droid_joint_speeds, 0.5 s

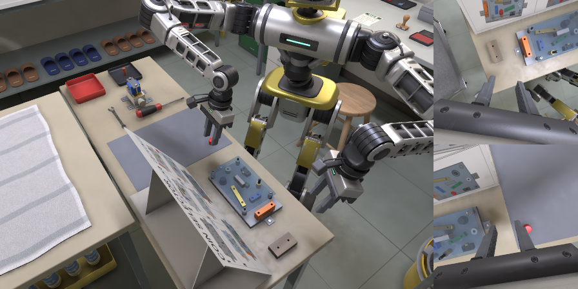R joints 110 37 -117 122 -97 74 114, 391 -149 90, 19 -11 -97, -50 -87 0, 35. L joints 78 50 -67 95 -92 87 -16, 505 213 146, 15 -25 -96, -85 -52 0, 40. Torso joints 365. Base. Camera 1008 202 803, -61 -33 -73, -47 88 0

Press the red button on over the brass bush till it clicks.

[0.06, 0.28, -0.17, 0.47, -0.46, -0.12, -0.39, 0.68, -0.10, 0.21, 0.07, -0.02, -0.05, -0.22, 0.19, 0.64, 0.000, 0.000, 0.000, 0.000]
